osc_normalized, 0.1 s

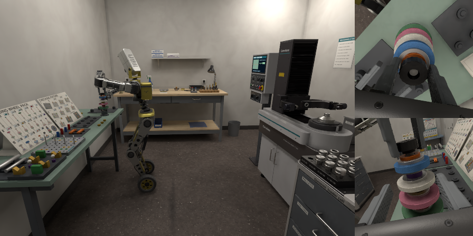R 388 -112 149, 1 100 0, 100 -1 0, 69. L 388 -45 200, 0 0 -100, 89 47 0, 44. Base. Camera -49 2057 501, -16 -95 -27, -99 17 0

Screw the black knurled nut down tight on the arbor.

[0.000, 0.000, 0.000, 0.000, 0.000, 0.000, -0.26, 0.000, 0.000, 0.000, 0.000, 0.000, 0.000, 0.02, 0.000, 0.000, 0.000]
